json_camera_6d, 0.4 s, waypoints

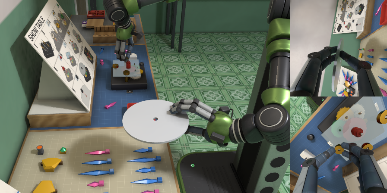R -82 -166 1227, -3 83 55, -48 47 -74, 14, tips 0 -17 144, 12 15 146, -12 14 146. L 80 39 751, -91 -36 20, -18 78 60, 0, tips 0 9 144, 12 -7 146, -12 -6 146. Base. Camera 625, 2 -83 -56
{"right": {"position": [-0.082, -0.166, 1.227], "rotation": [0.878, 0.286, -0.384, -0.478, 0.472, -0.741], "gripper": 0.014, "thumb": [0.000, -0.017, 0.144], "index": [0.012, 0.015, 0.146], "middle": [-0.012, 0.014, 0.146]}, "left": {"position": [0.080, 0.039, 0.751], "rotation": [0.375, -0.511, 0.773, -0.179, 0.779, 0.601], "gripper": 0.000, "thumb": [0.000, 0.009, 0.144], "index": [0.012, -0.007, 0.146], "middle": [-0.012, -0.006, 0.146]}, "base": [0.000, 0.000, 0.000]}

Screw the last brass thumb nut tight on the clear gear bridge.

{"right": {"position": [-0.081, -0.167, 1.226], "rotation": [0.711, 0.403, -0.576, -0.703, 0.387, -0.597], "gripper": 0.000, "thumb": [0.000, -0.014, 0.143], "index": [0.012, 0.013, 0.146], "middle": [-0.012, 0.013, 0.145]}, "left": {"position": [0.080, 0.039, 0.751], "rotation": [0.375, -0.511, 0.773, -0.177, 0.780, 0.601], "gripper": 0.000, "thumb": [0.000, -0.016, 0.130], "index": [0.012, 0.019, 0.130], "middle": [-0.012, 0.016, 0.132]}, "base": [0.000, 0.000, 0.000]}
